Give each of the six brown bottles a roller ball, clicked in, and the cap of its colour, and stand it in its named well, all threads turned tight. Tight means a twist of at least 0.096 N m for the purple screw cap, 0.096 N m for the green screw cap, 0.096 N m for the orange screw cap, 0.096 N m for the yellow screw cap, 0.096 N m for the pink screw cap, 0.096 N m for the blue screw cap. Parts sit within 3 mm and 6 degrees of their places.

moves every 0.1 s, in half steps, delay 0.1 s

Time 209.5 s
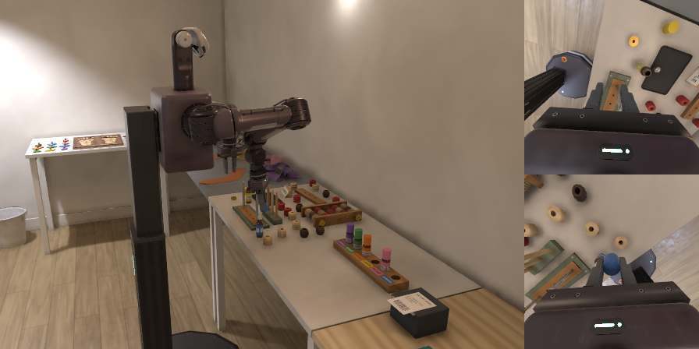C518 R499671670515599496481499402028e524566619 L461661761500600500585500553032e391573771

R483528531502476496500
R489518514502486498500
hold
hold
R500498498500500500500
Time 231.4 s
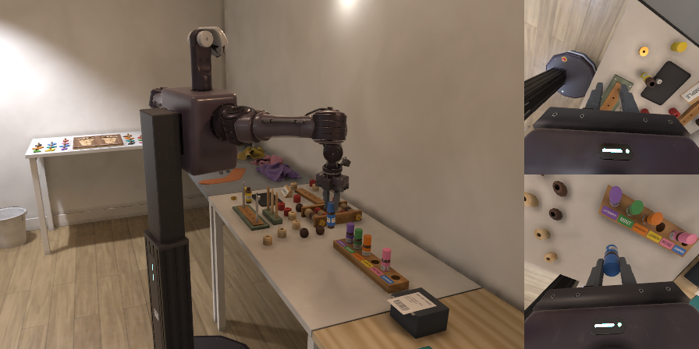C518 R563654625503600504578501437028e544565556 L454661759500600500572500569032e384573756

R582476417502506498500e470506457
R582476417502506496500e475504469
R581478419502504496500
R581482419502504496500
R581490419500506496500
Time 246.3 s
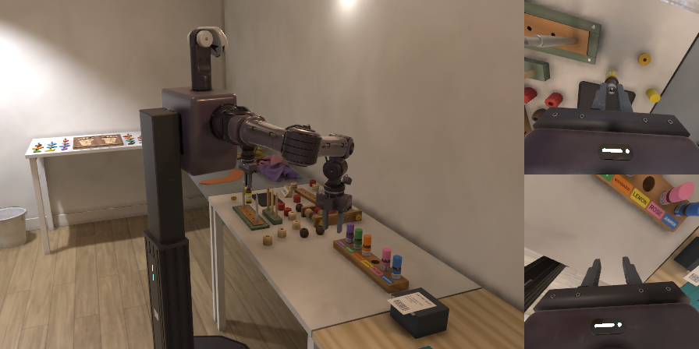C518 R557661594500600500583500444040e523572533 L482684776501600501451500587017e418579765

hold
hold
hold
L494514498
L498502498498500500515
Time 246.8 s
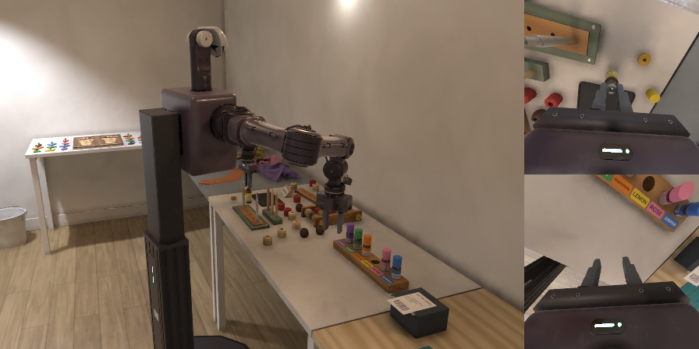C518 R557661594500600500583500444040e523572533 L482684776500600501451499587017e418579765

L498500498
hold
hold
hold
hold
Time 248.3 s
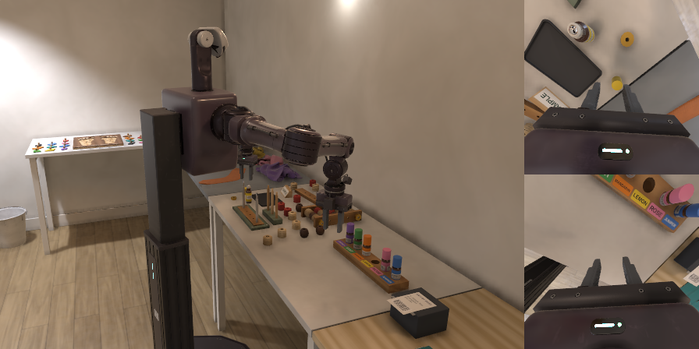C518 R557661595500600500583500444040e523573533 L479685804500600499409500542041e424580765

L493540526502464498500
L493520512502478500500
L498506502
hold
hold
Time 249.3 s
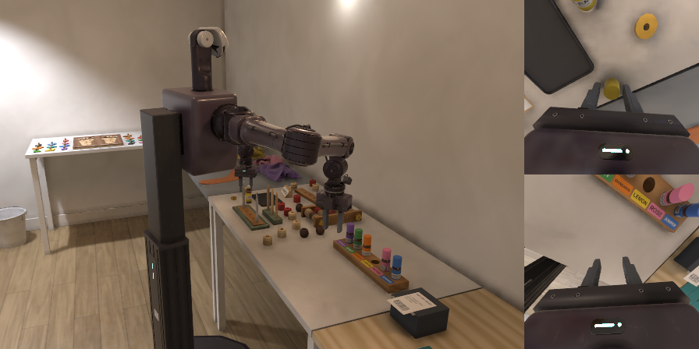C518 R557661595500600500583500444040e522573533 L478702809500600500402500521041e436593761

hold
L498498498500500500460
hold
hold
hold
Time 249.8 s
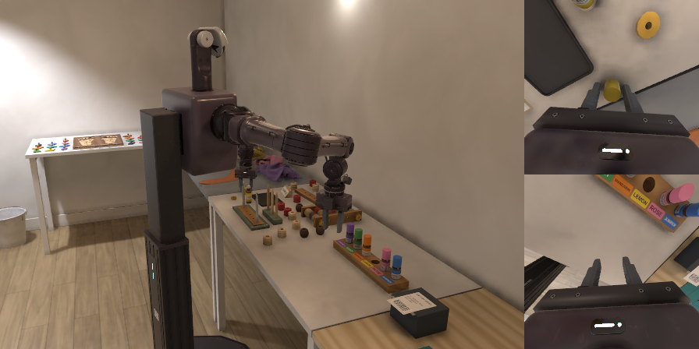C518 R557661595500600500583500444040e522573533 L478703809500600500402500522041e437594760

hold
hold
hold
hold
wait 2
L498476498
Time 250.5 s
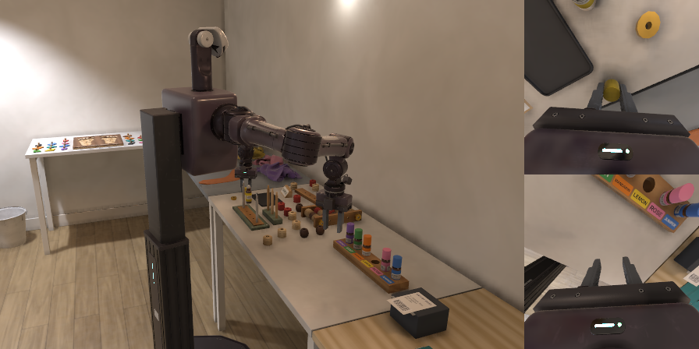C518 R557661595500600500583500444040e522573533 L478703809500600500402500522028e437594760

L498452498502502498500
L496430496506502498500e453452520
L496414492506502498500
L501404482506502498500
L503404468506504498500
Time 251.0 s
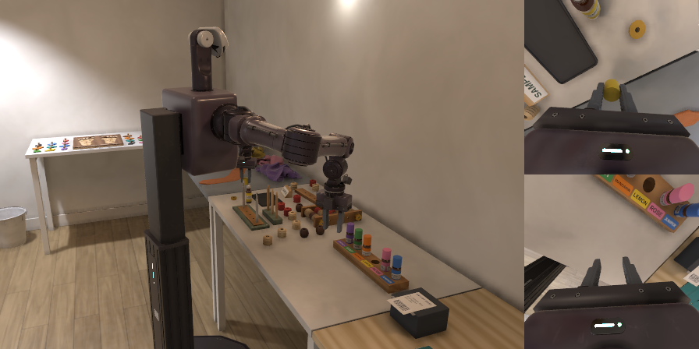C518 R557661595500600500583500444040e522573533 L478686808501600504403500523028e426584764

L506416446506504498500
L509434428506502498500
L512462412508502498500
L512488404506504500500e480494497
L510514412506504500500e498500500
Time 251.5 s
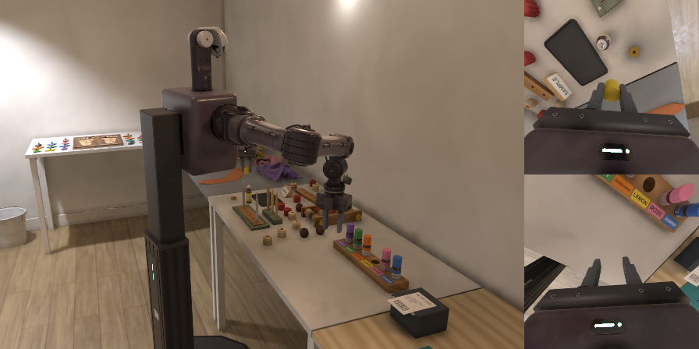C518 R557661595500600500583500444040e523573533 L480669790503599512403500526028e411577765

L509532430506502498500e508508500
L506536452504502498500
L503528470504502498500
L501514486
L498504494
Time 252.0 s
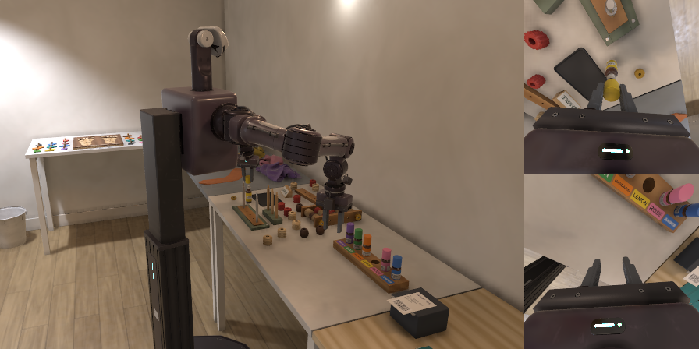C518 R557661595500600500583500444040e523572533 L482677776504599517404500528028e411578765

hold
hold
L498512500
L498524498
L498526496
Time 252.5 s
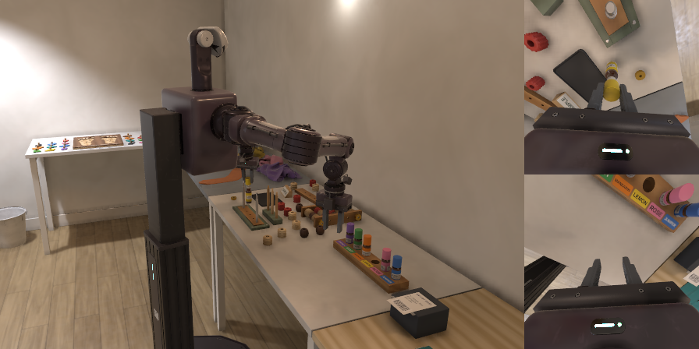C518 R557661594500600500583500444040e523572533 L482679776505599516404500528028e411579764

L496520496
L496512496
L498506498
L500504504
L502502510
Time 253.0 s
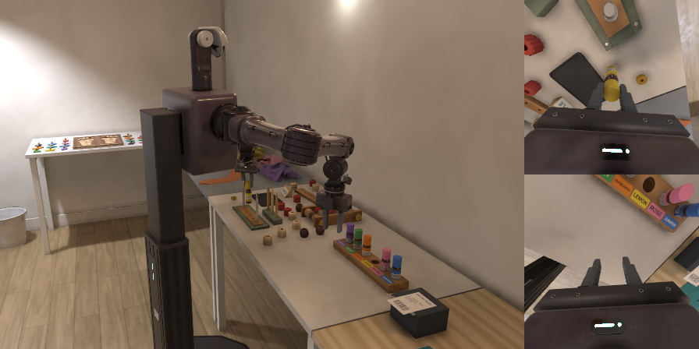C518 R557661595500600500583500444040e523572533 L482683775505599517404500528028e412581764

L500502508494500502500
L500500502486500503500
L498500498478500505500
L496500496476500505500
L498500496486500503500
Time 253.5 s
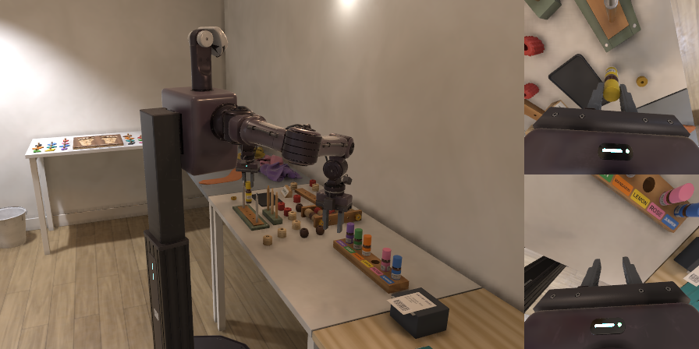C518 R557661595500600500583500444040e523572533 L482684776501600504404500528028e415581765

hold
hold
hold
L498498500500500500510
L498498500500500500507
hold
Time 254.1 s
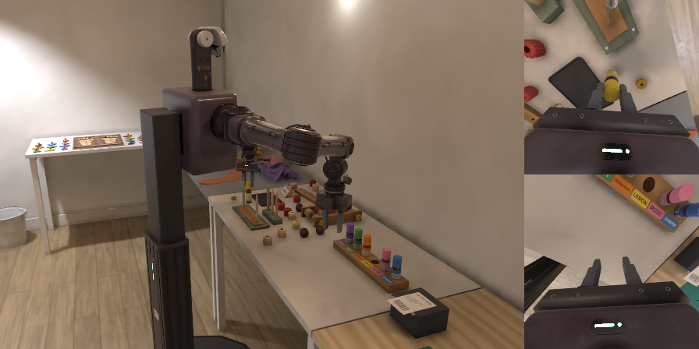C518 R557661594500600500583500444040e523572533 L482684776500600500404500528028e417581765

hold
hold
hold
L498500498500500500465
hold
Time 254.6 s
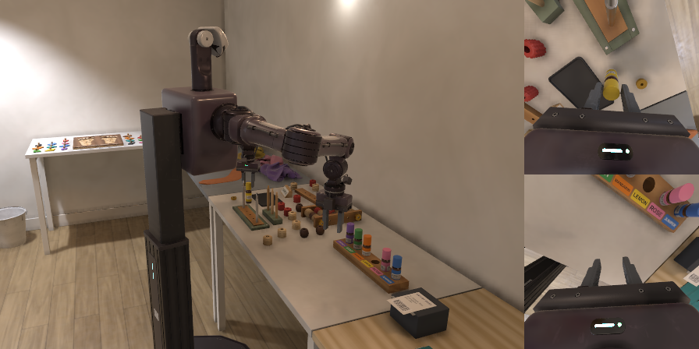C518 R557661595500600500583500444040e523572533 L482684776500600500404500528029e417581765

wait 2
L498502500
L496508500
L494510500500528500500
L494512500498576500500e512492503
L494512500498608500500
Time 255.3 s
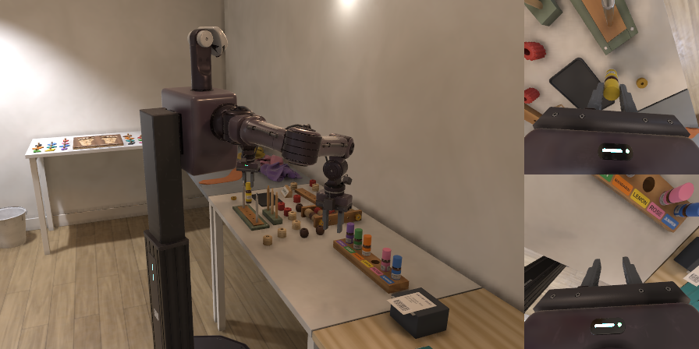C518 R557661594500600500583500444040e523572533 L482684776500600501407500536028e417581765

L494512500500618500500
L494512500498618500500
L494512500498618502500e512492501
L496512498500618500500e518488503
L494512498498620500500
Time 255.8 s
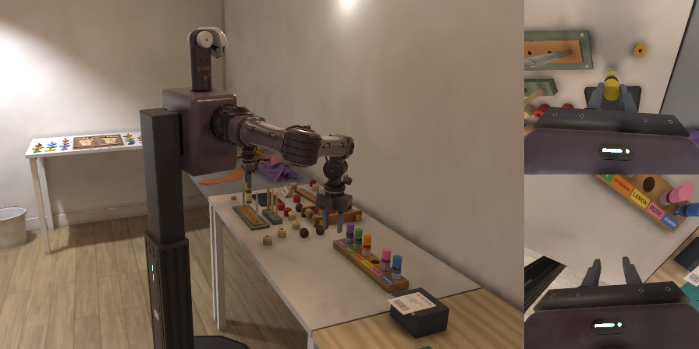C518 R557661594500600500583500444040e523573533 L482684776500600501486499599028e418578765

L494512498498620502500
L494512498500620502500
L494512498500620502500
L494512498498620502500e520488501
L494512498498618502500e518484499
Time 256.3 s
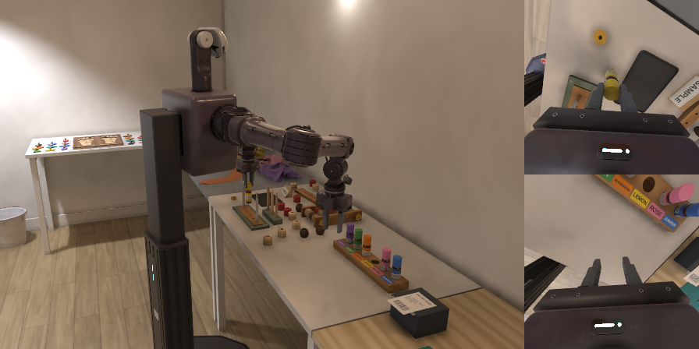C518 R557661594500600500583500444040e523573533 L482684776500600501583499555028e420575765

L494512498500620502500e514494499
L494512498500620502500e508504498
L492512498500620502500e508506500
L492512498500620500500e504504500
L492512498498620500500e506504500
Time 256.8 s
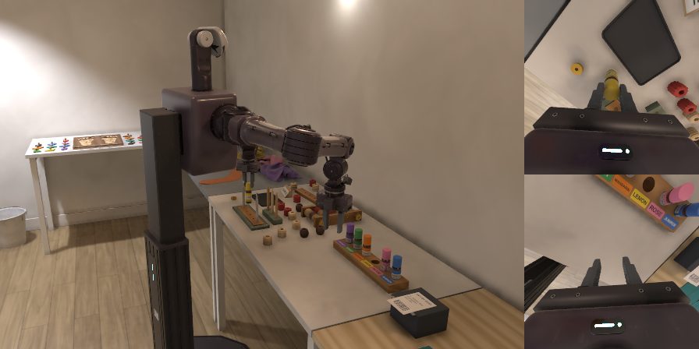C518 R557661594500600500583500444040e523572533 L482684776500600500586500449028e422573765

L492512500500618502500e508508500
L492512500500618502500e510504500
L492512500500620502500e508504498
L492512500500620500500e508506502
L492512500500618500500e506504500
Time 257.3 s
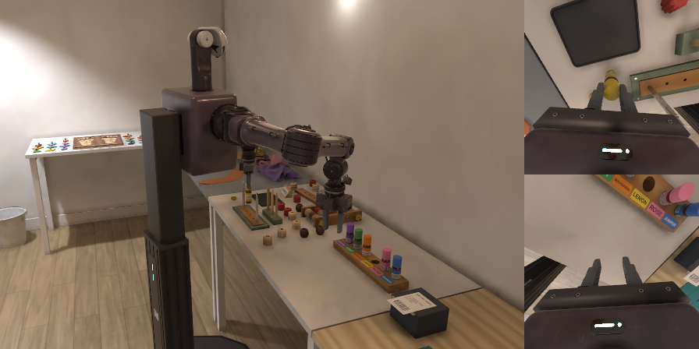C518 R557661594500600500583500444040e523573533 L482684776500600500491500400028e422573765

L492512500500620500500e508500500
L494508500500594500512
L496504500500544500500
L498500500500484500500
L498500500500428500500
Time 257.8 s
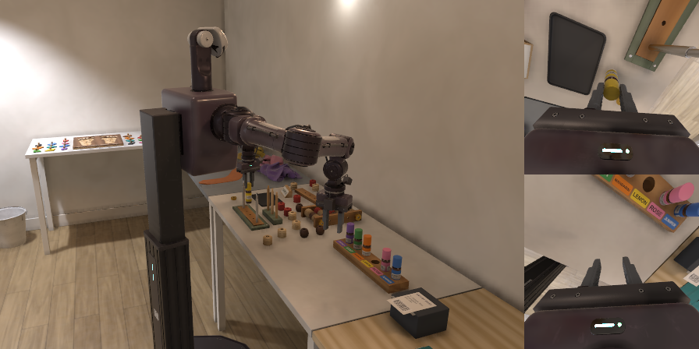C518 R557661594500600500583500444040e523573533 L482684776500600500419500442028e422572765

L496500500500394500500
L498498498500384500500
L498498498500382500500
L498498500502382500500
L498500500502382500500e502510500
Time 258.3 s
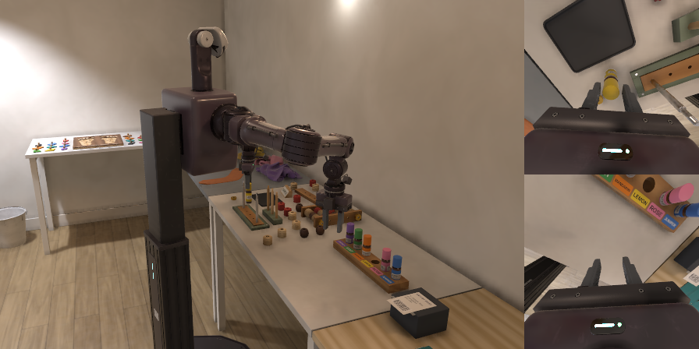C518 R557661595500600500583500444040e523573533 L482684776500600500497500400040e420576765

L498500500500382500500
L500498500500382498500
L498498500500382500500
L498500498500382500500
L498500498500382500500e500510498
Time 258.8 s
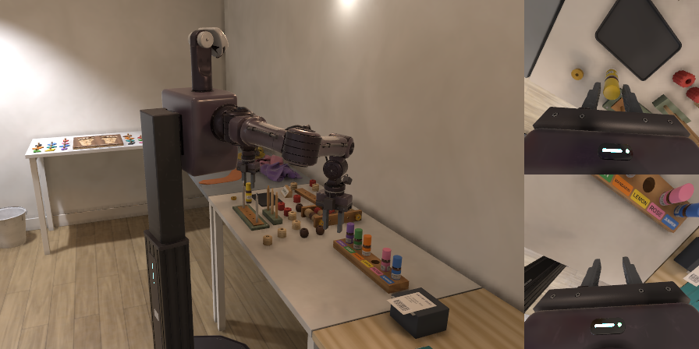C518 R557661595500600500583500444040e522573533 L482684776500600500589500454040e418579765

L498500500500384500500
L498498500500384500500
L498500498500382500460
L498498498500382500500e504504500
L498498498500408500500
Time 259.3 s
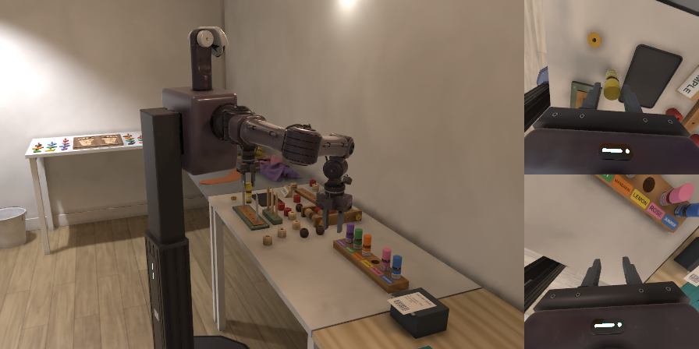C518 R557661595500600500583500444040e523572533 L482684776500600500580500560040e417582765

L498498498500456500500
L498500498
L498500500
hold
hold
hold
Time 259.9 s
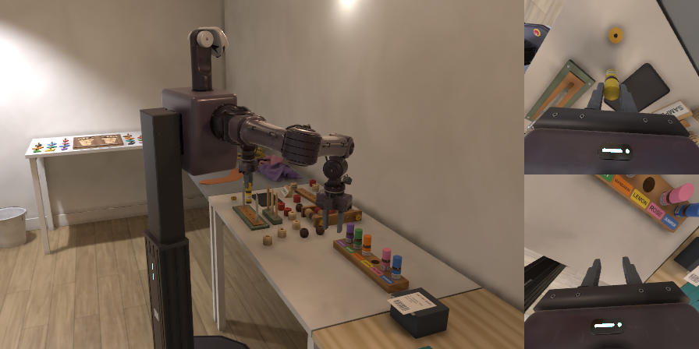C518 R557661595500600500583500444040e523573533 L482684776500600500549500587028e417582765

L496504500
L494508500500508500500
L494510500500550500500
L494512500500594500500
L494512500500614500500
L494512500500618500500
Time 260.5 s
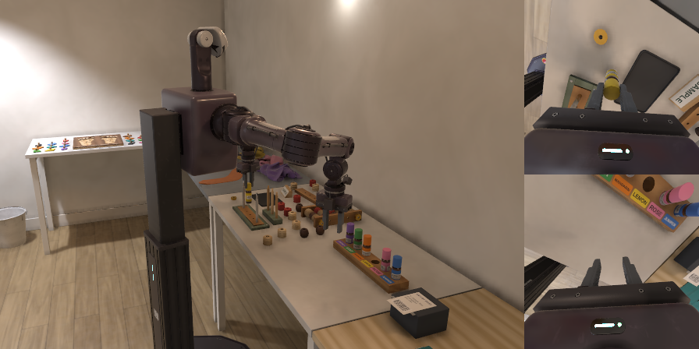C518 R557661594500600500583500444040e523572533 L482684776500600500583500555028e417582765

L494512500500620500500
L494512500500620500500e514488503
L494512498500620500500
L494512498500620500500
L494512500500620500500
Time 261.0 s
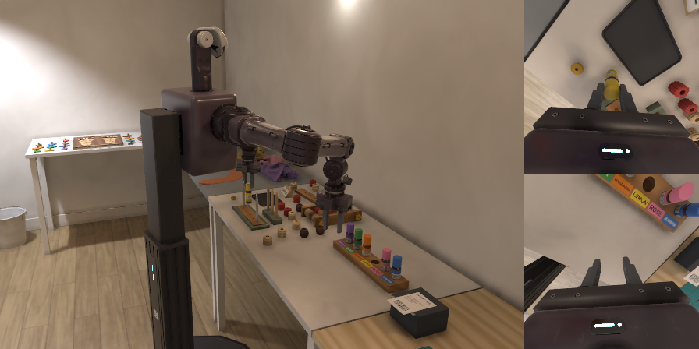C518 R557661594500600500583500444040e523573533 L482685776500600500586500449028e419578765

L492512500498620500500
L492512500500618500500e516488503
L492512500500618500500
L492512500500620502500
L492512500500620502500
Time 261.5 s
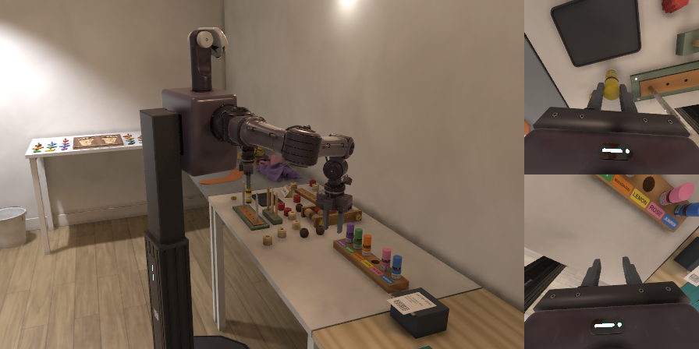C518 R557661594500600500583500444040e523573533 L482685776500600500492500400028e420575765

L492512500498620502500
L492510500500612502511
L494506500500570500500
L496500500500516500500
L496500500500454500500e506500502
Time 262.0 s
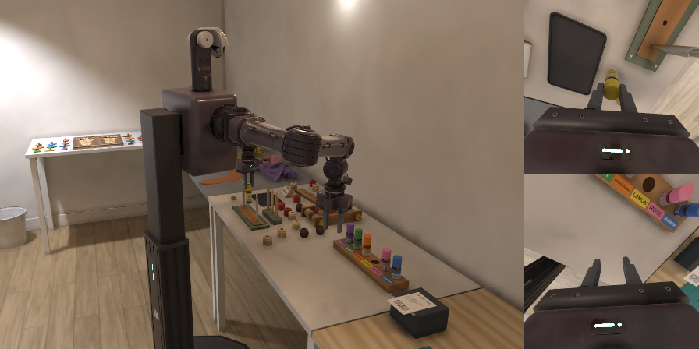C518 R557661594500600500583500444040e523573533 L482685776500600500419500441032e422572765

L498498498500408500500
L498498498500388500500
L498498498500382500500
L498498500500382500500
L498498500500382500500
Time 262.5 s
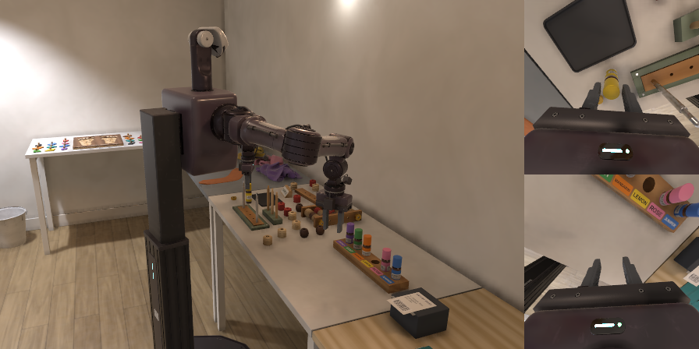C518 R557661594500600500583500444040e523572533 L482685776500600500497500400039e420575765

L498500500500382500500
L498500500500382498500e500508500
L498500498500382500500
L498498498500382500500
L498498498500382500500
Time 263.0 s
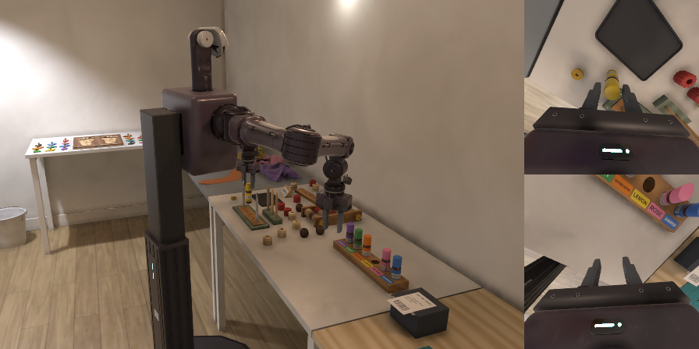C518 R557661595500600500583500444040e523573533 L482685776500600500589500454039e419578765

L498498500500382500500
L498500500500382500500
L500500500500382500500e500508498
L498500498500382500500
L498498498500382500500
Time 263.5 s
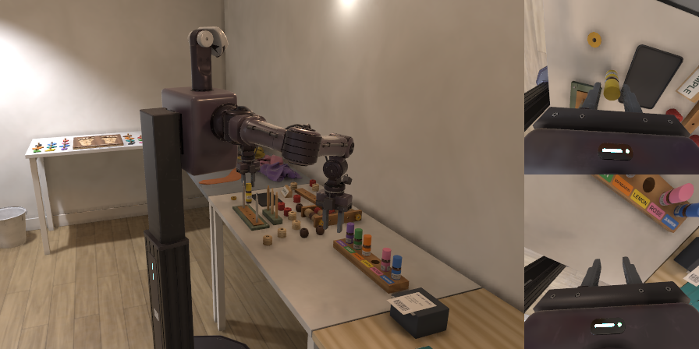C518 R557660595500600500583500444040e523572533 L482685776500600500580500560039e417581765

L498498498500382500500
L500498500500384500461e506504500
L498500500500384500500
L498498500500390500500
L496500498500432500500
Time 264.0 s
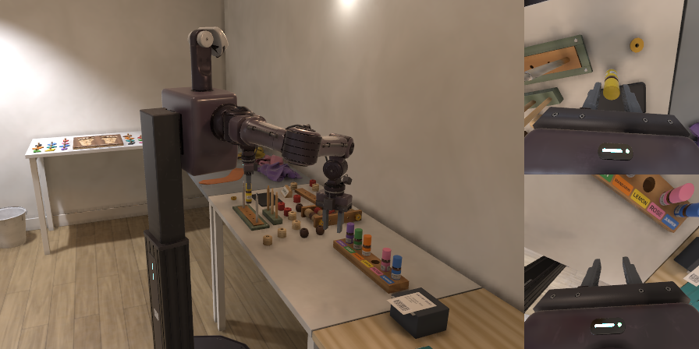C518 R557661595500600500583500444040e523573533 L482685776500600500482500598030e416584764

L498500500500476500500
hold
hold
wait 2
L498504498
L496508500500508500500
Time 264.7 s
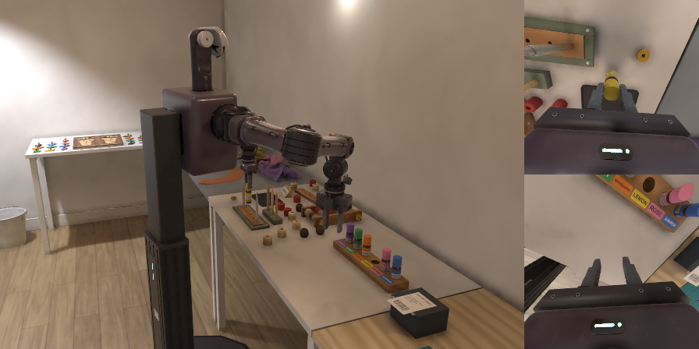C518 R557661594500600500583500444040e523573533 L482685776500600500462500593028e416585764

L496510500500550500500
L494510500500594500500
L494510500500614500500
L494512500500620500500e510490502
L494514500500620502500
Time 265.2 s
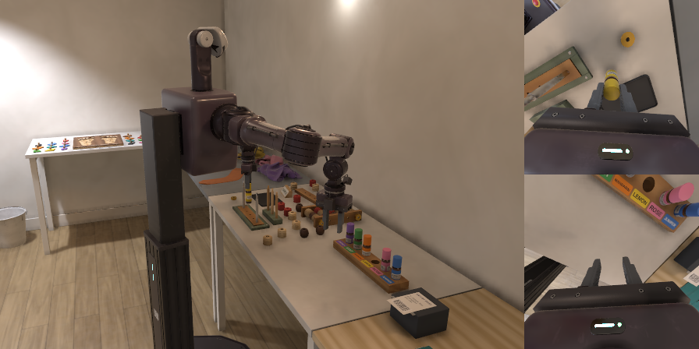C518 R557661594500600500583500444040e523573533 L482685776500600500530500595028e416584764

L492518500500620502500
L492522500498620502500
L490524500498620502500
L488528499498620502500e512496501
L488532499498620502500e516496501
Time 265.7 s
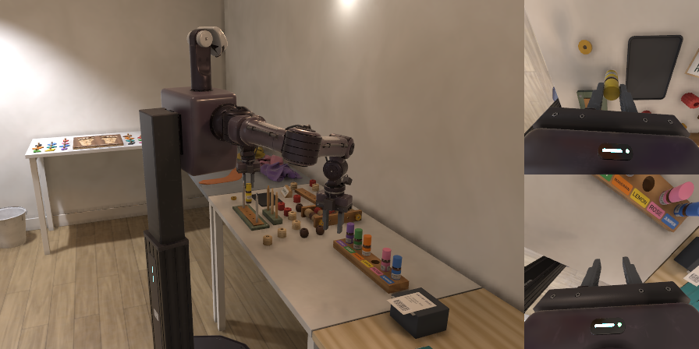C518 R557661594500600500583500444040e523572533 L482685776500600500599500514028e418581765

L488536499500620502500e516498501
L486538499500618502500e516498501
L486540499498620504500e520498501
L486542499498620504500e522500501
L486542499498620502500e520498501
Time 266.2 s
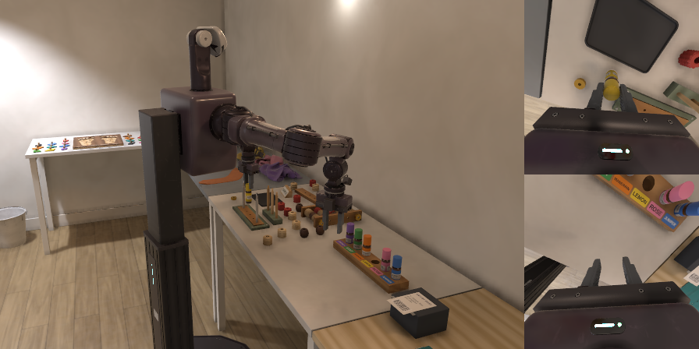C518 R557661594500600500583500444040e523572534 L482686776500600500556500417028e421577765

L486540499498620502500e520500501
L486540499500620504500e520500499
L486540499500620504500e514510499
L484540499498620504500
L484540499498614504500
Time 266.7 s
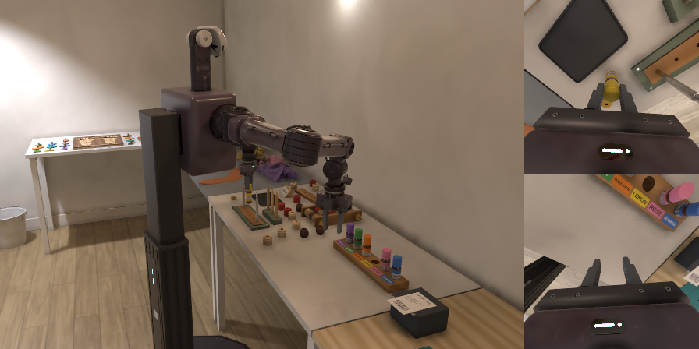C518 R557661594500600500583500444040e523572534 L483686776500600500450500413028e423574765

L484538499498572502500
L486538499
hold
L486538499500504502500
hold
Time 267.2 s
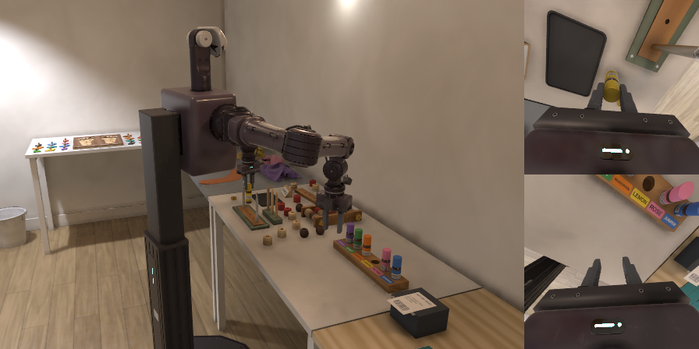C518 R557661594500600500583500444040e523572534 L482687776500600500419500441028e424573765

hold
L486512499
L486486499498500502500
L494456502498488502500
L510428500500474500500
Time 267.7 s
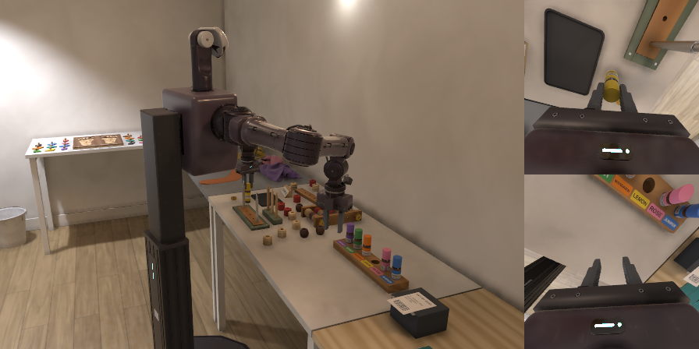C518 R558661595500600500583500444040e523573533 L481685777499600499419499441028e422573765

R494500492502500500500 L516412497502456500500
L522406499502444500500
R500500498 L526408503500440500500
L526416507500440500500e512472499
R500500502 L522436507500446500500
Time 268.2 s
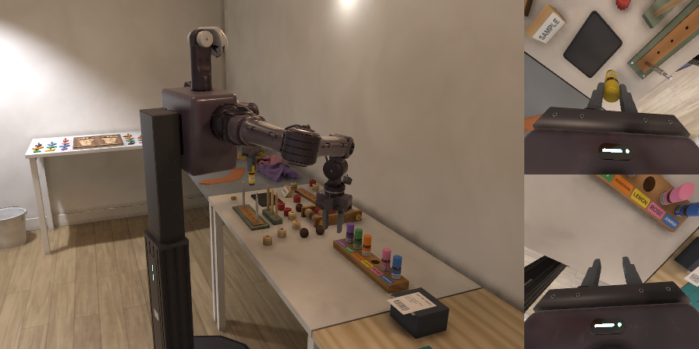C518 R557660594500600500583500444040e522572533 L487661777500600500455500411028e419566765

L514458503500456500500
L506478500500476500500
hold
hold
L498502500500500498500
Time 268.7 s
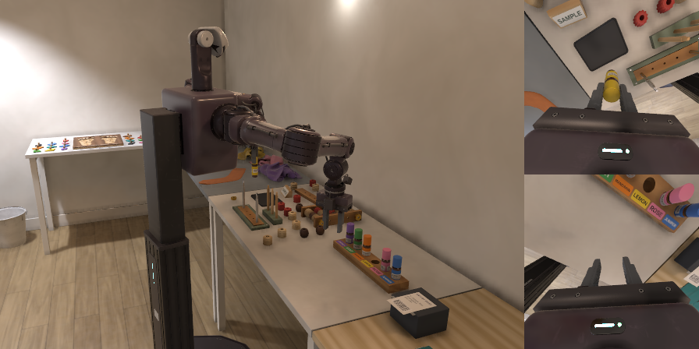C518 R557661594500600500583500444040e522572533 L490653778500600500480500402028e421563765

hold
hold
L498498498
B500498495
B500495487
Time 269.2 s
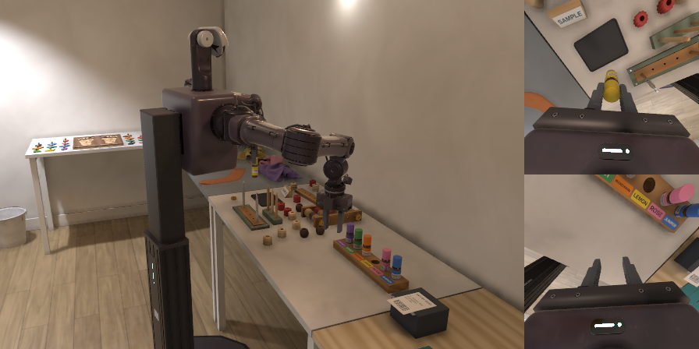C518 R557661594500600500583500444040e522572533 L490653778500600500480500402028e420563765

B500492477
B500488468
B500485459
B499482452
B499479444
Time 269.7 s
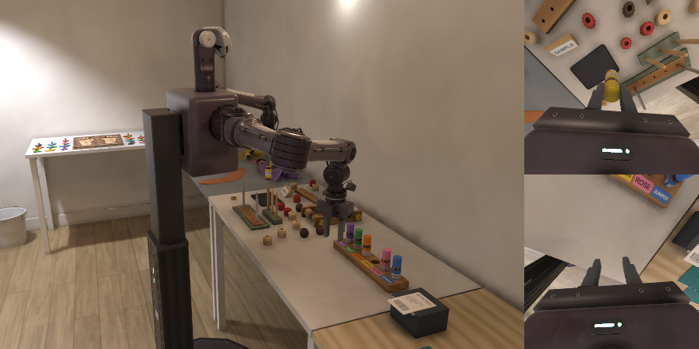C518 R555661575500600500576500434040e515572520 L510653766500600500468500405028e436563761

B499476437
B499474431
B499473428
B499472425
B498471422
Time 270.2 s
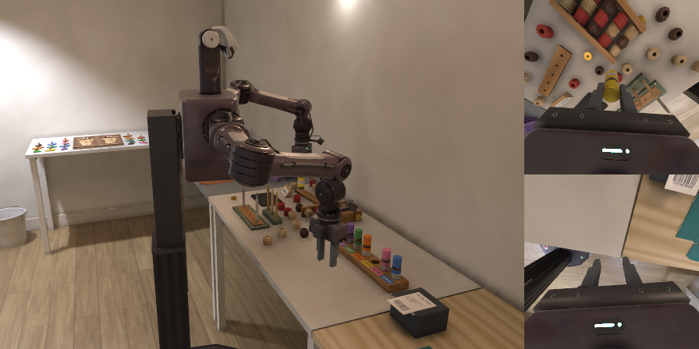C518 R542661534500600500556500417040e490572492 L547653730500600500445500416028e473563745

B498471420
B498471421
B498471423
B499472426
B499474429
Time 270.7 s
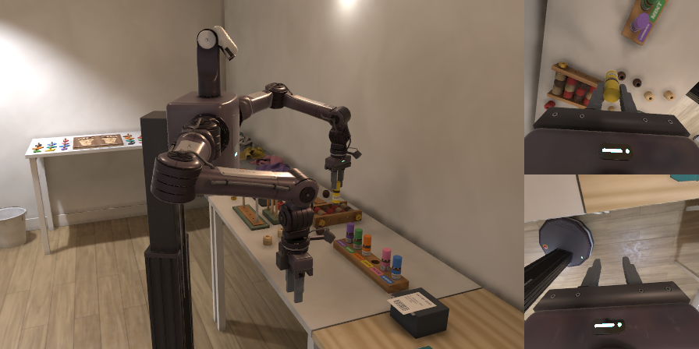C518 R514661492500600500529500404040e452572468 L577653677500600500423500436028e511563714

B499476434
B499478440
B499480447
B500483455
B500486464
